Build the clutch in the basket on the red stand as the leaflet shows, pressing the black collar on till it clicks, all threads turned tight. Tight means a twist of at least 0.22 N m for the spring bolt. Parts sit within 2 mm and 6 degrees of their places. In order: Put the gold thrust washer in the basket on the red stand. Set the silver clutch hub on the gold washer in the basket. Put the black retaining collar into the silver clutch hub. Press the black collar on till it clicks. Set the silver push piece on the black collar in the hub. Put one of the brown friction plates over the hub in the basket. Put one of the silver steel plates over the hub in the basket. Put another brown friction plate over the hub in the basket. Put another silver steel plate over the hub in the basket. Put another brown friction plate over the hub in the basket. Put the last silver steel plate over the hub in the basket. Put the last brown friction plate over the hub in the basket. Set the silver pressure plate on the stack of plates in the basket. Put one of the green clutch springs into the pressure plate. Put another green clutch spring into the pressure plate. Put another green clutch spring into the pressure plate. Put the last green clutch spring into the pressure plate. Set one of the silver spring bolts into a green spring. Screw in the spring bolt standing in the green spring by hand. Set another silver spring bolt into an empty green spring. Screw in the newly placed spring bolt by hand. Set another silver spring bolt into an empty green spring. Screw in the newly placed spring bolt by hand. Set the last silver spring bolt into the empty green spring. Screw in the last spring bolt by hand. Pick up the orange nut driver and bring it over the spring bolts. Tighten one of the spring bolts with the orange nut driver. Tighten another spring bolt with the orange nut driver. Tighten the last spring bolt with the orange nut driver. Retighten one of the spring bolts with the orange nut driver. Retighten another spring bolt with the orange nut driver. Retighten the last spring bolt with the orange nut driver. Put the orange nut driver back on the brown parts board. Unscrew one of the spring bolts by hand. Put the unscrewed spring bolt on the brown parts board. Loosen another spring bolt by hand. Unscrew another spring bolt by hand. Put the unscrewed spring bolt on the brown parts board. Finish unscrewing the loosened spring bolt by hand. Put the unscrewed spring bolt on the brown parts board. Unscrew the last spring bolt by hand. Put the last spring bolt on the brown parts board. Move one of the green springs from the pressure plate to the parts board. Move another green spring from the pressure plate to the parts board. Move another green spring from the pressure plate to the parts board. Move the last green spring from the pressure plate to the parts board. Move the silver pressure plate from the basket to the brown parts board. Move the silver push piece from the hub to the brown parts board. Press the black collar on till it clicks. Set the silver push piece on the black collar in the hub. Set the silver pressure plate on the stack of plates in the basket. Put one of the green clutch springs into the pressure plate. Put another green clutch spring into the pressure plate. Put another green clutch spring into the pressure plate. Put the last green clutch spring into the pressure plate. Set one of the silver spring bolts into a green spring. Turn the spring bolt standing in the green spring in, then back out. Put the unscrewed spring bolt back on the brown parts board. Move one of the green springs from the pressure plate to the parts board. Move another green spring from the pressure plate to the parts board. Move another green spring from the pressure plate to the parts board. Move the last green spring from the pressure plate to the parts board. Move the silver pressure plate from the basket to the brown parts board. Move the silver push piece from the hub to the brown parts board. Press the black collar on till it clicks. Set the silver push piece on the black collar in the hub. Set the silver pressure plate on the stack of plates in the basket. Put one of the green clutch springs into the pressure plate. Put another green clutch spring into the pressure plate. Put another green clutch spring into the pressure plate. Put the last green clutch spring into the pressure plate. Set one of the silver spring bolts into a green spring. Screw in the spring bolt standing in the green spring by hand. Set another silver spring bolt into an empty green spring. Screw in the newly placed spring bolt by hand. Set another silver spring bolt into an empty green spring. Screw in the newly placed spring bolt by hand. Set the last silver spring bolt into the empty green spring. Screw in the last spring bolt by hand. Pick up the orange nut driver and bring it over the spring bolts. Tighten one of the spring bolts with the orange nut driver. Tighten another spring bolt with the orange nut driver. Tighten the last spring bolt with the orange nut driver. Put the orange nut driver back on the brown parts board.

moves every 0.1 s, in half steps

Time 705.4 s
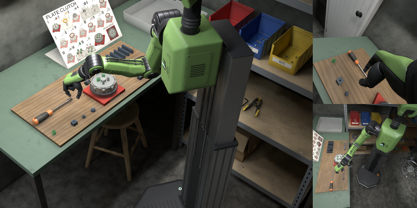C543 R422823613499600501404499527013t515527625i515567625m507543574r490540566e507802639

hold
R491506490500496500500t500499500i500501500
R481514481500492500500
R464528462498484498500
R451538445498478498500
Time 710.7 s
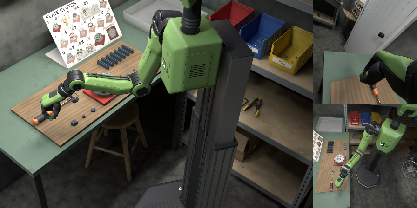C543 R400830587491600500401491488003t515534625i515561626m507545564r490542558e496805613

R500500502 B500500460
B500500448
B500500437
R502500502 B500500429
B500500424
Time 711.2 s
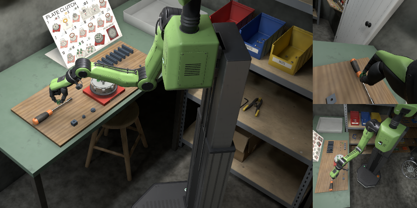C543 R406830615491600502401491507003t515534625i515561626m507545564r490542558e504805623

B500500421
B500500421
B500500423
B500500427
B500500435
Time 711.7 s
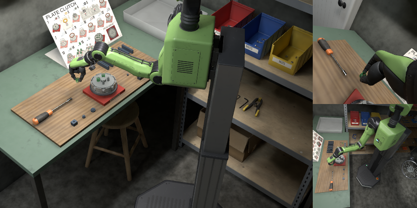C543 R423830653492600504406491534003t515534625i515561626m507545564r490542558e520805634

B500500445
B500500456
R498500500 B500500469
B500500483
R496498498
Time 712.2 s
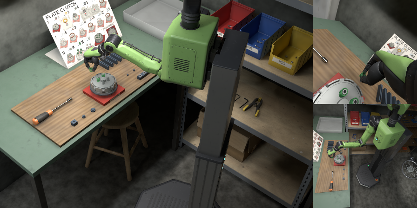C543 R436830671492600505412491547003t515534625i515561626m507545564r490542558e529805638

R498498498
hold
Rt501508498r500501499
hold
hold
